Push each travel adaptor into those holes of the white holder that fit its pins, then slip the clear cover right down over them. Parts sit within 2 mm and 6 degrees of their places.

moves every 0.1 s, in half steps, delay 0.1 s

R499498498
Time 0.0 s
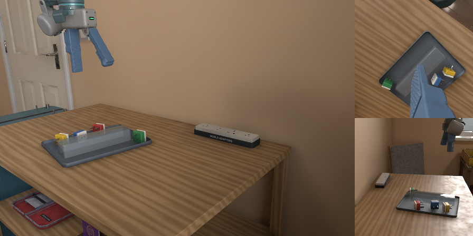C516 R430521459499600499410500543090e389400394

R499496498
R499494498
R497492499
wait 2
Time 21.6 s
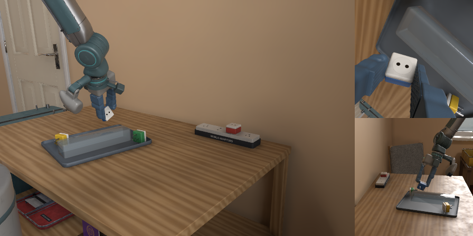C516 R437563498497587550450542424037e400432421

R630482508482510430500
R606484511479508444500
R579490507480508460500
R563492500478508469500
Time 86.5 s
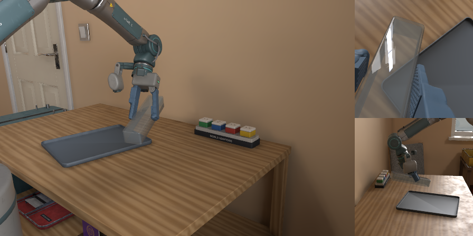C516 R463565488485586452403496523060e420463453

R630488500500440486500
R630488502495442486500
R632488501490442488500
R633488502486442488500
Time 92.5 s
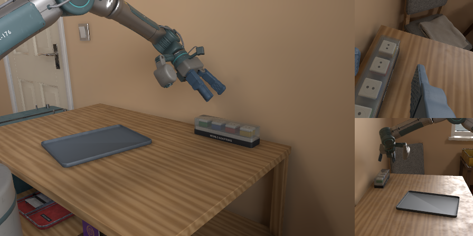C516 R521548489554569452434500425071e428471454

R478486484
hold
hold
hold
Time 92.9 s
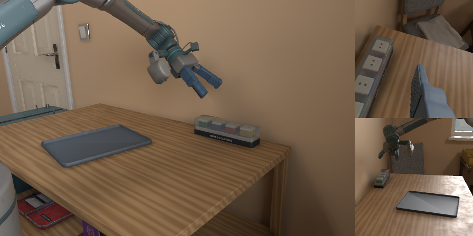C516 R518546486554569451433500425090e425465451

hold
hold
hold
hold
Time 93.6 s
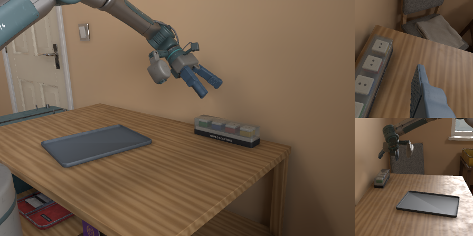C516 R518546487554569451433500426090e425465451

hold
hold
hold
hold
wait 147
done
